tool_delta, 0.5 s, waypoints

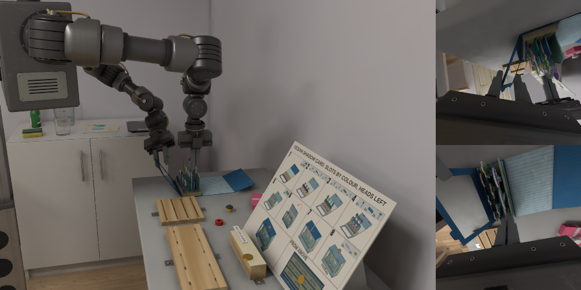R -72 501 1351, 0 100 0, 96 0 27, 2. L -199 524 1436, 18 55 -81, 91 -41 -7, 25. Base. Camera 602, 0 30 95, 100 -1 0

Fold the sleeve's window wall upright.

R500500503500500500498 L509524497497502465499 B500500500
